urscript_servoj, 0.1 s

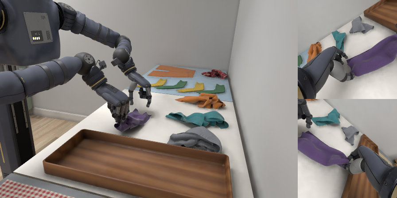R joints 50 40 -70 118 26 -80 69, 497 -101 68, 1 5 -100, 100 7 1, 0, tips 16 41 123, 16 56 125, 7 45 63, -10 43 56, -22 42 51. L joints 57 43 -81 116 28 -69 82, 508 97 59, 1 -18 -98, -100 0 -1, 38, tips 14 -10 124, 15 -83 125, 7 -43 75, -10 -40 66, -21 -39 59. Torso joints 659. Base. Camera 781 -744 401, -25 91 -34, 96 28 4
servoj([0.8652, 0.6919, -1.2209, 2.0666, 0.4518, -1.3949, 1.2076]) # right
rq_move(255) # right
set_thumb([0.016, 0.041, 0.123]) # right
set_index([0.016, 0.056, 0.125]) # right
set_middle([0.007, 0.045, 0.063]) # right
set_ring([-0.010, 0.043, 0.056]) # right
set_little([-0.022, 0.042, 0.051]) # right
servoj([1.0033, 0.7513, -1.4108, 2.0284, 0.4908, -1.2085, 1.4383]) # left
rq_move(154) # left
set_thumb([0.014, -0.010, 0.124]) # left
set_index([0.015, -0.083, 0.125]) # left
set_middle([0.007, -0.043, 0.075]) # left
set_ring([-0.010, -0.040, 0.066]) # left
set_little([-0.021, -0.039, 0.059]) # left
set_torso([0.659])
set_base([0.000, 0.000, 0.0000])

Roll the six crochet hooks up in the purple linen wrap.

set_thumb([0.016, 0.051, 0.119]) # right
set_index([0.018, 0.045, 0.120]) # right
set_ring([-0.010, 0.042, 0.056]) # right
set_little([-0.022, 0.041, 0.051]) # right
servoj([0.9957, 0.7503, -1.4101, 2.0243, 0.4855, -1.1988, 1.4418]) # left
rq_move(132) # left
set_thumb([0.014, -0.005, 0.124]) # left
set_index([0.015, -0.089, 0.125]) # left
set_middle([0.007, -0.043, 0.074]) # left
set_base([0.000, 0.000, -0.0001])
